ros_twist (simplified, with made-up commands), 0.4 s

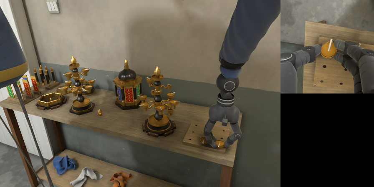R 687 -514 40, 0 0 -100, -37 93 0, 25, tips 0 -24 176, 15 23 178, -15 24 178. Camera -69 -799 643, 65 62 -44, 67 -74 -6

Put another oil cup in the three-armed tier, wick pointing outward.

twist: {linear: {x: 0.001, y: 0.002, z: 0.052}, angular: {x: 0.00, y: 0.00, z: 0.00}}
gripper: {position: 0.010}
thumb: {thumb_x: 0.000, thumb_y: 0.000, thumb_z: 0.000}
index: {index_x: 0.000, index_y: 0.000, index_z: 0.000}
middle: {middle_x: 0.000, middle_y: 0.000, middle_z: 0.000}
